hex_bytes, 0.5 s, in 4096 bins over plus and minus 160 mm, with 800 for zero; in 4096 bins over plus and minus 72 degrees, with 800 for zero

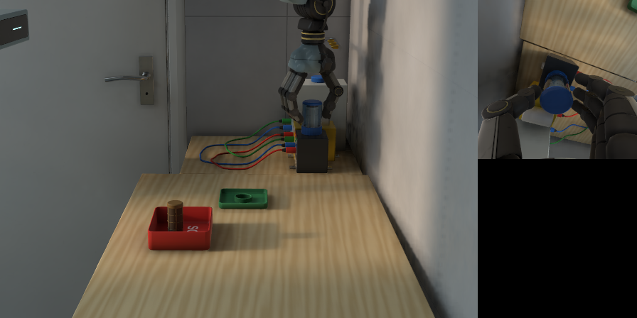R 186 433 2010, 0 100 1, -97 0 -26, 60, tips 0 -43 176, 30 41 178, 0 41 178, -30 40 178. Base. Camera 585, 0 27 96, 100 0 0

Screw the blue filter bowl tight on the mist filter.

7FA8067FC7FF80084ACB78008B680780074A800800757801800748800800800800
